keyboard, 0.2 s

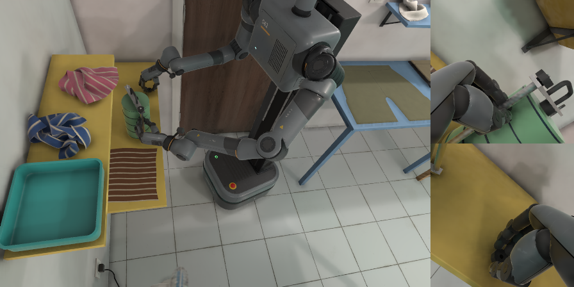R -201 1000 990, -5 100 -1, -98 -5 -21, 18, tips 17 28 123, 25 63 125, 6 63 125, -13 42 57. L -181 878 688, -47 -1 88, 88 0 47, 0, tips 17 -42 123, 24 -53 124, 6 -51 123, -13 -55 120. Base. Camera 1026, 11 82 56, 99 -14 0

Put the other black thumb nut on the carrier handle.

R> r9 s1 x15
